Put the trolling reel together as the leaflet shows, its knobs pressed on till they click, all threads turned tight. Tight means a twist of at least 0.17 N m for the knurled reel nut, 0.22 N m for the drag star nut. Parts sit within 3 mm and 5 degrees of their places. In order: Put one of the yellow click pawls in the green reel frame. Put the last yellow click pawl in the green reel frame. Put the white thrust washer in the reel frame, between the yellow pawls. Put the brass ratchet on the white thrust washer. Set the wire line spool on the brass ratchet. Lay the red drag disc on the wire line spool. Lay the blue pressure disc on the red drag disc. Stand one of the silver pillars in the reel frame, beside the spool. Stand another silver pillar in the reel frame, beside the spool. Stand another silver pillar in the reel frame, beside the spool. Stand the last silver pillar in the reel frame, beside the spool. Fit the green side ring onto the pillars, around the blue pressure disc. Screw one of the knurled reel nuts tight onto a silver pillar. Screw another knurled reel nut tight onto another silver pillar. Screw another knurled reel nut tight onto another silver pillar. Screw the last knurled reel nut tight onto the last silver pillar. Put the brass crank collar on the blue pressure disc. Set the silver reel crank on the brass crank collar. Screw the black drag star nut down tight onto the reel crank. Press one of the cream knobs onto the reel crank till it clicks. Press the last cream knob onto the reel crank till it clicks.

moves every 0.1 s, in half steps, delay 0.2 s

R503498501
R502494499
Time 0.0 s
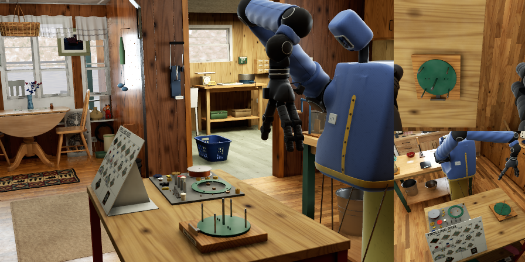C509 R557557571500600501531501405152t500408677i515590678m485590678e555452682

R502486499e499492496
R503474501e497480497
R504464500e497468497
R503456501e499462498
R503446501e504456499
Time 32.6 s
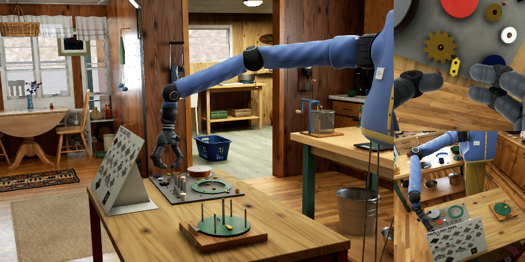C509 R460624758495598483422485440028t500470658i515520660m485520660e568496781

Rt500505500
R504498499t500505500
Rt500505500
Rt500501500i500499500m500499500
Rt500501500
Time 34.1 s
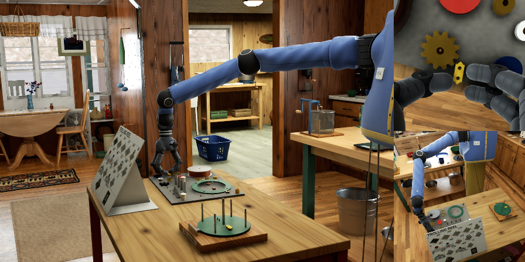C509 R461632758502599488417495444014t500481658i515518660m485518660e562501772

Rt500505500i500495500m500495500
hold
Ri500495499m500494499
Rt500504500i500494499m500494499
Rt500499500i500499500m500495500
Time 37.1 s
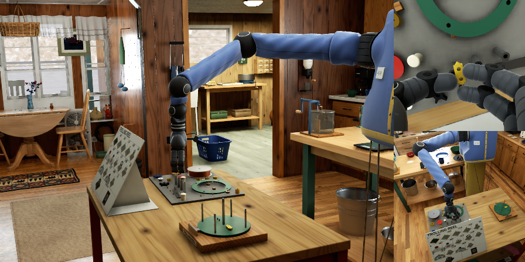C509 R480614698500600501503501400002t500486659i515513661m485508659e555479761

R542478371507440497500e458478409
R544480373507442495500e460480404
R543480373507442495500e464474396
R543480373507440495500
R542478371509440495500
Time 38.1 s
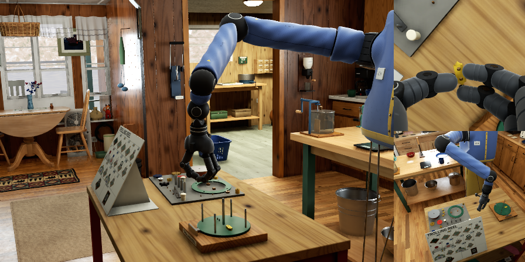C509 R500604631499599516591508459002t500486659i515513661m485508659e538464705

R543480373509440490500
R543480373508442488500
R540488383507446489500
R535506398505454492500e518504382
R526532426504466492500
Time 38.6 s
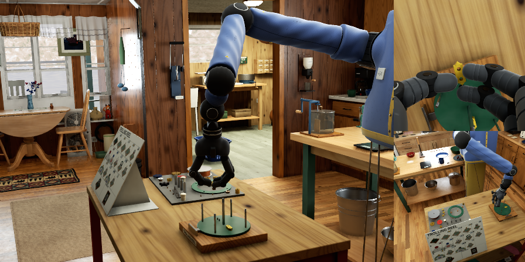C509 R510600599499597523599499511002t500486659i515513661m485508659e540460669

R513562461503482497500
R505578490
R503570497
R502552495
R506540493498500501500
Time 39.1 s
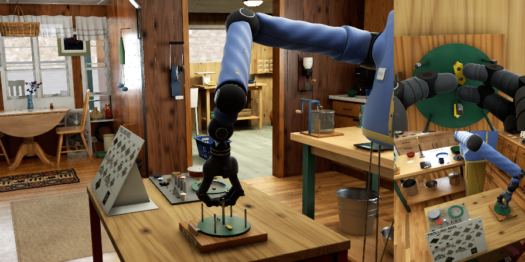C509 R513615589499597525596495527002t500486659i515513661m485508659e541470654

R505528496
R503514497
hold
Rt500502499
hold
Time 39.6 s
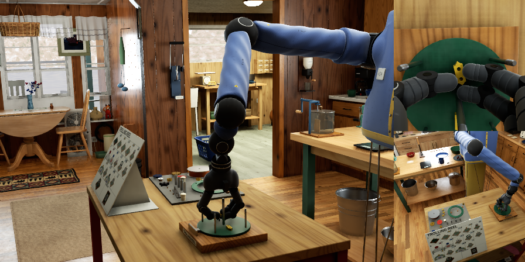C509 R514622588498597524596495527002t500486659i515513661m485508659e540475653

Rt500503498
R501498497501504504500i500495497
R499498498502506506500
R500498500502506506500
R500498500502504506500m500498499
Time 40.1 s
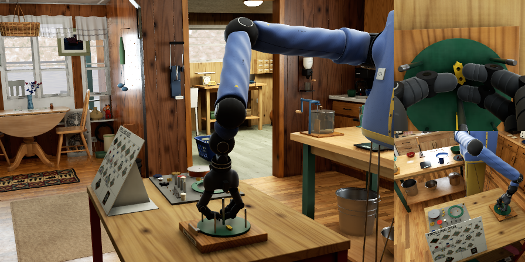C509 R514622588497597525597497525002t500486659i515513661m485509659e540475653

R499498498502504506500
R501498497501506504500t500502499i500496498m500499500
R502498499501506504500t500503499
R500498500502506506500t500503498m500499499
R501498497502504506500
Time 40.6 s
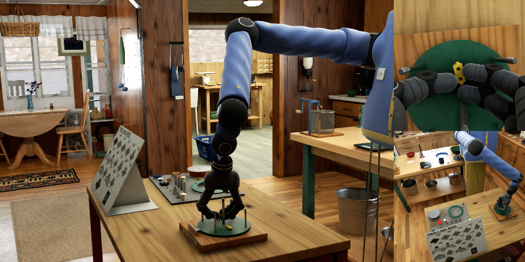C509 R513622588494596526598500520003t500486659i515513661m485509660e541475652

R501498497502504506500
R502498499502506506500
R502498499m500498499
R502498499501502502500i500495497
hold
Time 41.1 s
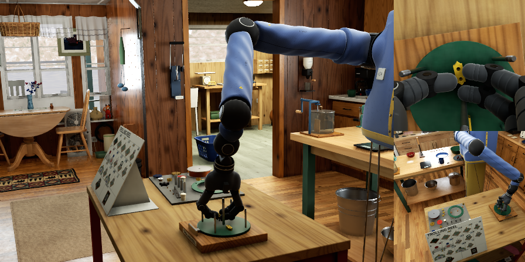C509 R513622588491596528599505516003t500486659i515513661m485509659e541476651

Rt500502499i500496498m500499500
hold
hold
R503498497503502501500
R503500497504504500500
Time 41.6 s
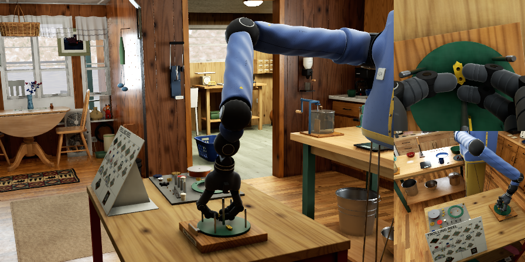C509 R513622588491596528599505516002t500486659i515513661m485508659e541475651

R503502497
R501502497t500503498
R502502499t500504498i500495498
R504502499
R504504499t500503499i500496498
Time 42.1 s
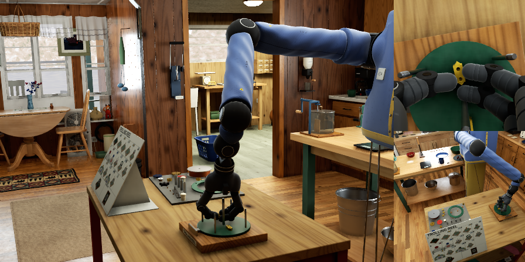C509 R513623588491595530599505515002t500486659i515513661m485508659e541477649

Re502504493
R503502497t500503498
R503502497
hold
R502500499
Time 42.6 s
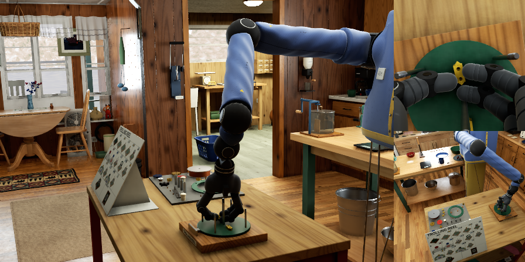C509 R513624588491595530599505515002t500486659i515513661m485508659e542477648

Rt500504498i500495498
Ri500495497
hold
hold
Rt500502498i500497498
Rt500501500i500499500
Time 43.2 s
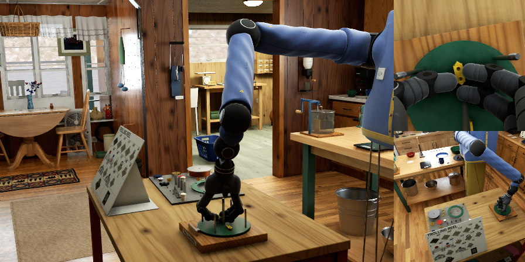C509 R513624588491595530599505515002t500486659i515513661m485508659e541477648

Rt500499500i500501500m500501500
Rt500497500i500503500m500503500
R503500497t500496500i500505500m500505500
Rt500496500m500505501
Rm500505501
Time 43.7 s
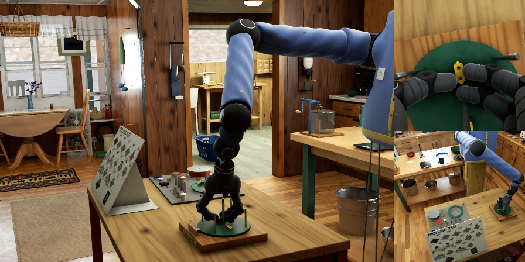C509 R513624588491595530599505515005t500484659i515514661m485508658e541477648

Rm500506502
hold
Rm500505502
R504490499
R503470497m500504502
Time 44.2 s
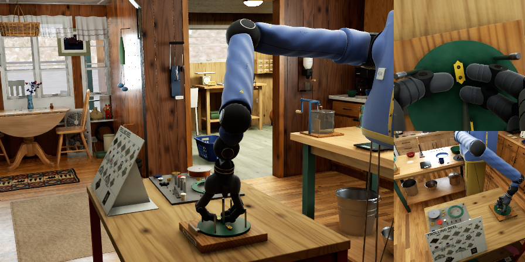C509 R513624588491595530599505515011t500481659i515518661m485512658e542477648

R503446497
R500428500m500501500
R493430522498500501500t500497500i500503500m500503500
R475454565496504500500m500503500e489462568
R457482603494506500500i500502499m500503500
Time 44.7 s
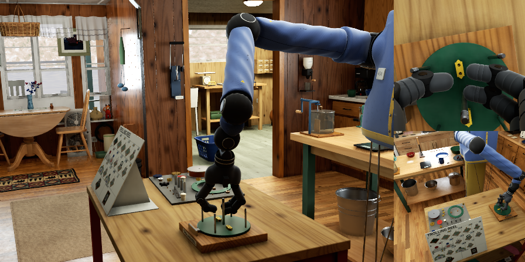C509 R513613588491595529599505515014t500481659i515518661m485516660e542468653

R449500621493506498500
R452506623493506498500
R453508622493506498500e489502619
R453508620493506498500e495502613
R452506618492506501500e499504613
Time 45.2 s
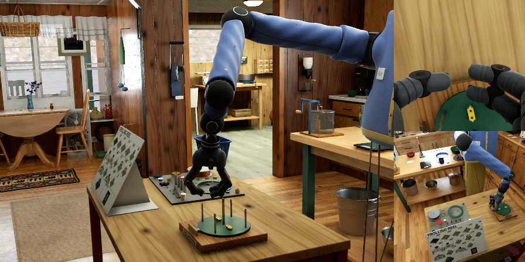C509 R501610616492597524599505510019t500478659i515520660m485520660e538464683

R453506620492506501500e502510610
R453506620493506498500e507510606
R453508620493506498500e511510598
R451508621494506500500
R452506618492506501500
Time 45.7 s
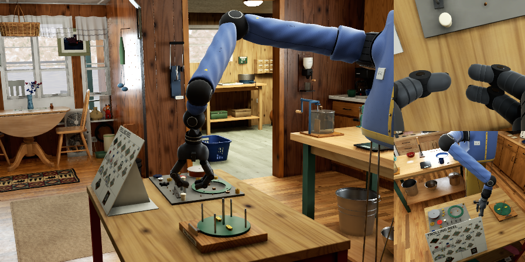C509 R488613649495598518600504504019t500478659i515520660m485520660e540464712

R453506620491506499500e518552613
R451506621493506498500e522588622
R452508624494508500500e526586610
R452510623494508500500
R452506618494506500500
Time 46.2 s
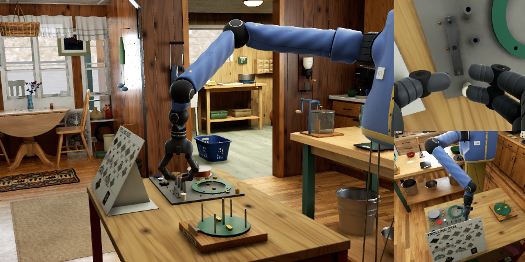C509 R475616681497599511600503498019t500478659i515520660m485520660e546477742

R453504615494506500500
R454506617494506500500e519538546
R453508622493506498500e516546539
R455508619493506498500
R460510605496506500500
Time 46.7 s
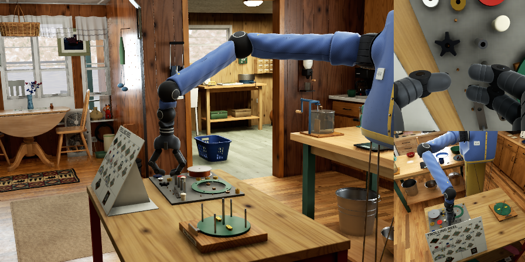C509 R462619713499600504600501492019t500478659i515520660m485520660e552485756

R471514572496504501500
R486516542
R495508517501502502500
hold
hold
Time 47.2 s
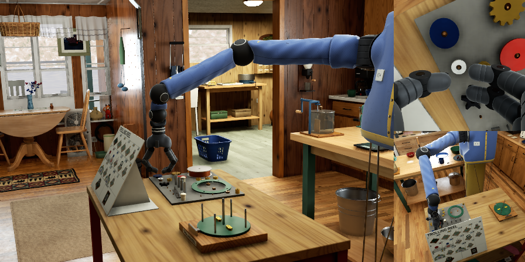C509 R454623734500600499599500488019t500478659i515520660m485520660e553490758

R503512497
R501528497
R501534497
R501526497
R504514499
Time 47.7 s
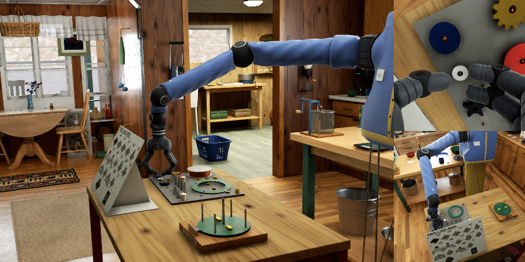C509 R454627734500600500599500488019t500478659i515520660m485520660e552493757

hold
hold
Rt500506499i500496500m500496500
Ri500495500
Rt500506499i500495500m500496500
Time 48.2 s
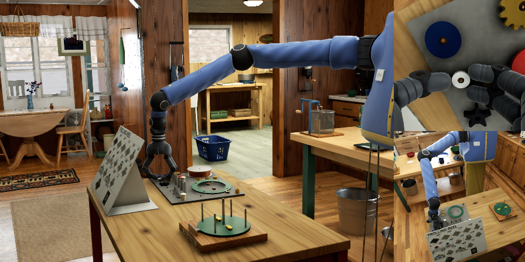C509 R454630734500600500599500488019t500478659i515520660m485520660e552495756

Rt500504500i500495500m500496500
Rt500498500i500499500m500500501
Rt500500499i500499499m500499499
Rt500501498i500498498
Rt500503499i500498499m500498499
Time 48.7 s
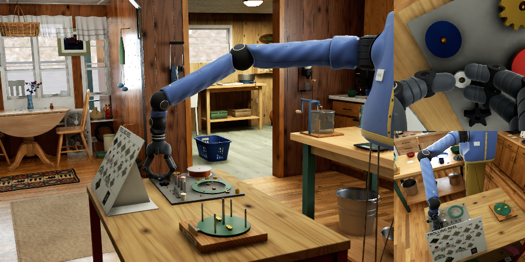C509 R454630734500600500599500488010t500483659i515515660m485516660e552495756

hold
hold
hold
R504488499m500498499
R503476497
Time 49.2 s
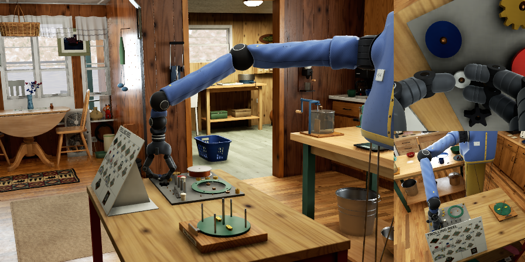C509 R454630734500600500599500488009t500483658i515515660m485515660e552495756

R504460492
R510450481500498500500
R525458448
R539468411500496500500t500503498i500497499m500497499
R547478386501494497500e489486483
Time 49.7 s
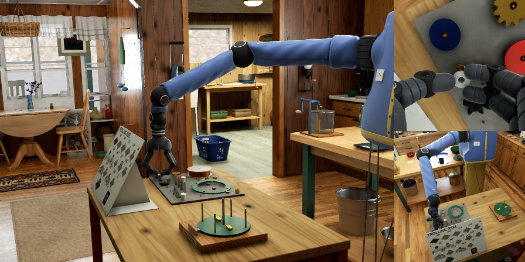C509 R455623731499600500599501488009t500484658i515515660m485515660e553489759

R548480382501494497500e486486473
R547480380499494498500e484490470
R550482383499494498500e484498470
R550478383500494500500e483494466
R552480382499494498500e482494462
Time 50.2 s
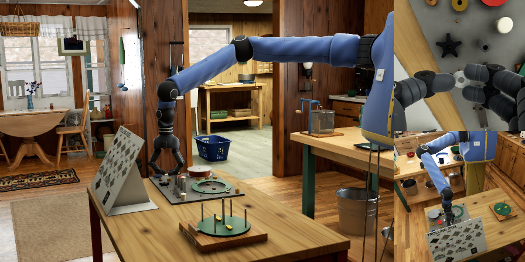C509 R467618702500600500600500493009t500483658i515514660m485515660e551484755

R550480383499494498500e480496456
R548480382499494498500e477498451
R549480384499494498500e478496446
R550480381500494500500
R550480383500494500500
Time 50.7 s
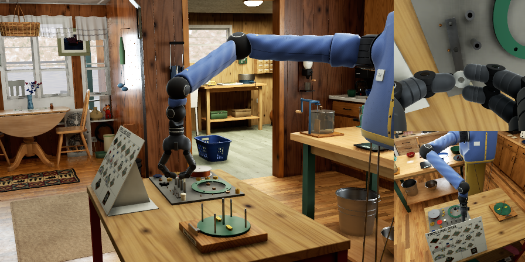C509 R479613671500600500600500499009t500483658i515514660m485515660e546482743

R550480383499494498500
R550482383499494498500
R550480381499494498500e478494423
R550480381500494500500
R550480381500494500500
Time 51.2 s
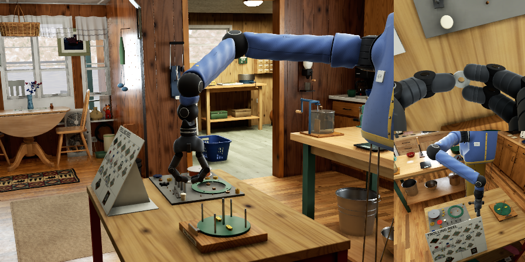C509 R492609640500600500600500504009t500483658i515514660m485515660e540480725

R550482383497494499500
R549480384497494499500
R550480383500494500500e489496406
R550482383500494500500e492494403
R550480383500494500500e498472398
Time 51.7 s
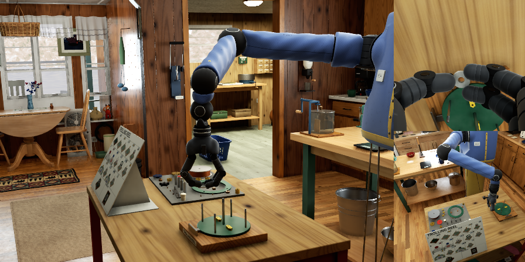C509 R504604609500600500600500509008t500483658i515514660m485515660e536479703

R548484393e504466401
R534494419500496500500
R522508451
R511508477
R504502492498500501500
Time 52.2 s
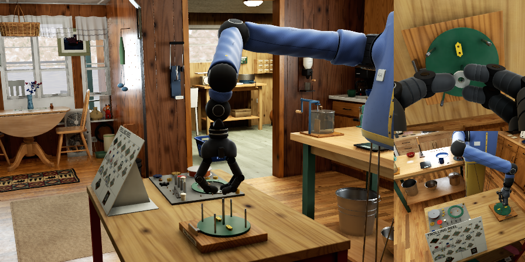C509 R515602583500600501599500514008t500483658i515514660m485515660e536475681

hold
hold
hold
hold
R504498499
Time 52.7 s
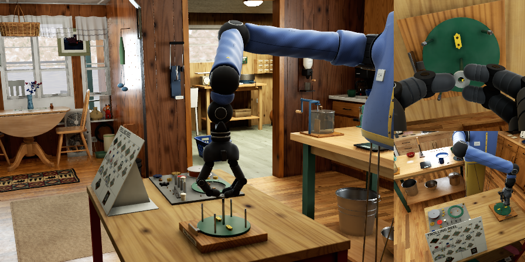C509 R515603581500600500599500514008t500483658i515514660m485515660e536475680

hold
R503498501
hold
hold
hold
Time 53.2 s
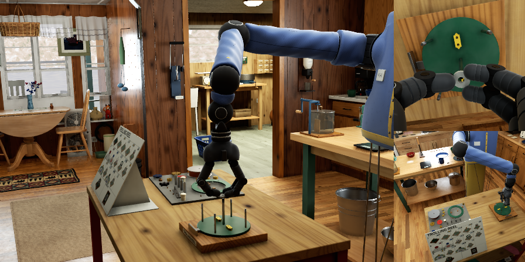C509 R515603581500600500599500514008t500483658i515514660m485515660e536475680

R505500496500500506500
R507502495500500513500
R505502496
R501502497
R502502499
R504502499
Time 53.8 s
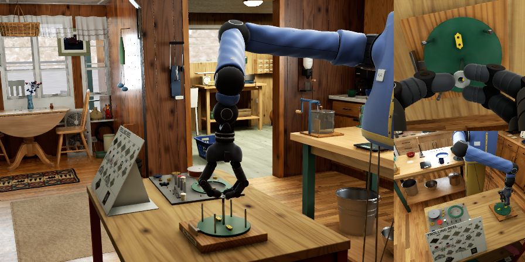C509 R516604581494600500599505514008t500483658i515514660m485515660e536475680

R504502499
R504502499
R502504499
R501504497
hold
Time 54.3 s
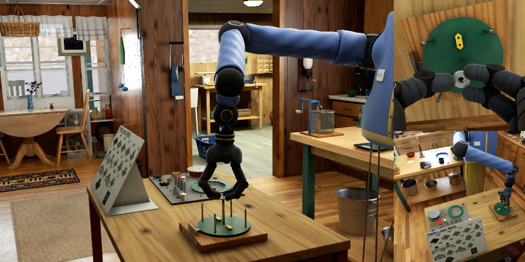C509 R516605581495600500599505514008t500483658i515514660m485515660e536476680

R504498499
R504498499
hold
R502502499
R502518499
R502536499
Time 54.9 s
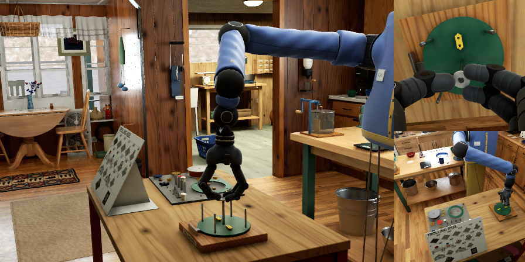C509 R516606581495600500599505514008t500483658i515514660m485515660e536476680

R501544497
R501546497t500504498i500499500e498532488
R504548499e498528490
R504546499e498534490
R504542499e498534494
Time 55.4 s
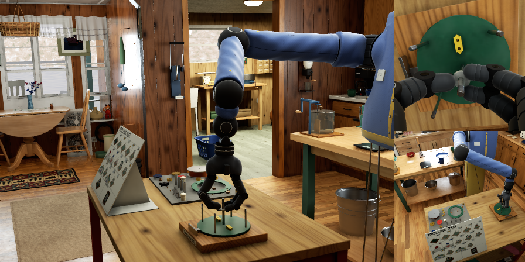C509 R515616581495600500599505514008t500483658i515514660m485514660e535483677

R501536497
R501520497
R504504499
hold
hold
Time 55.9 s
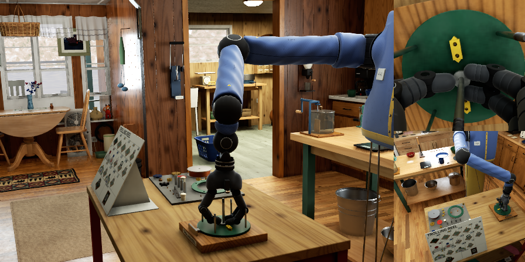C509 R515625581495600500599505514008t500484658i515515660m485515660e535489676

Rt500503498m500498499
Rt500501500i500499500m500499500
Rt500499500i500501500m500501500
Rt500498500i500503500m500502500
Rt500496500i500504500m500504500
Rt500496500i500505500m500505500
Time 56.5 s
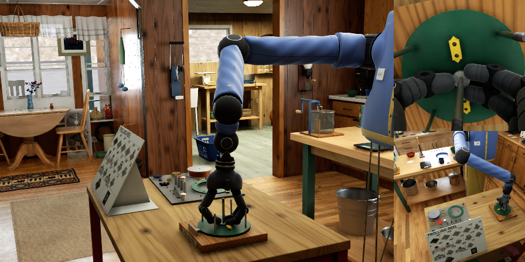C509 R516625581495600500599505514010t500483658i515515660m485515660e535489676

hold
Rt500498500
hold
hold
R502494499
R502470499
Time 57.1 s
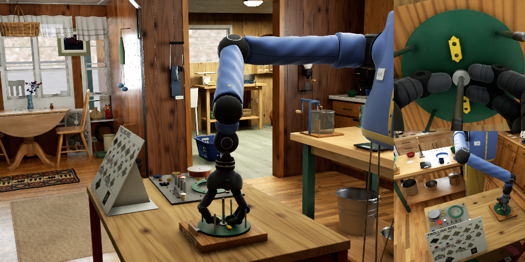C509 R516625581495600500599505514019t500478658i515520660m485520660e535489676

R502440499
R501408504
R498394518500496500500t500496500i500504500m500504500
R488414554502490499500t500488502i500512500m500512500e505440554
R478450591502486499500i500511500e506452579
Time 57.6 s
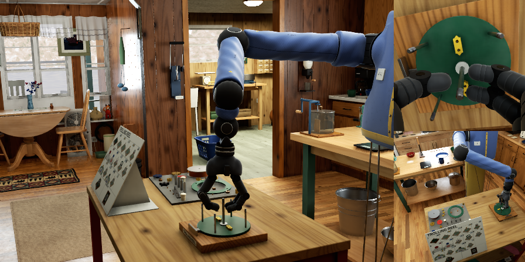C509 R515608583494600499599506515021t500478658i515521660m485521660e536478682

R472482613502482499500t500492501e505476594
R467500619501480497500e506492602
R468512621503480497500t500499499e508500597
R470512620502480499500t500500499e512500596
R472512619502480499500e516498594
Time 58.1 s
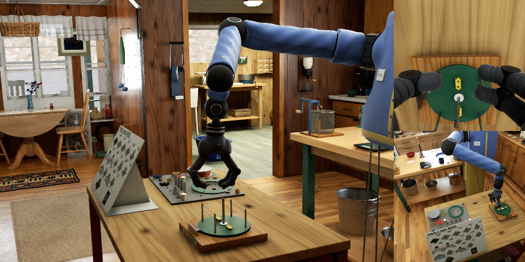C509 R508603611495600500595505531043t500466660i515532660m485532660e538470706

R472510619502482499500e519500591
R472512619502482499500e521500586
R470512620502480499500
R468510621502480499500
R470510620502480499500
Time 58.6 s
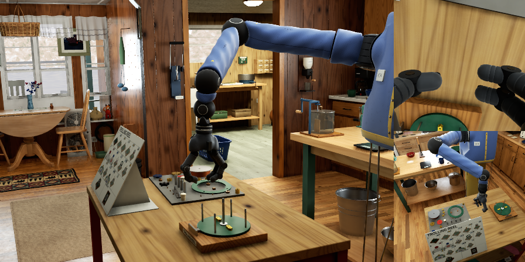C509 R500607644496600500588503548043t500466659i515532660m485532660e543469731

R470510620502482499500e527504573
R470512620502482499500e531516578
R470510620502480499500e532532580
R471512622502480499500e532532574
R467510619500482500500e530526564
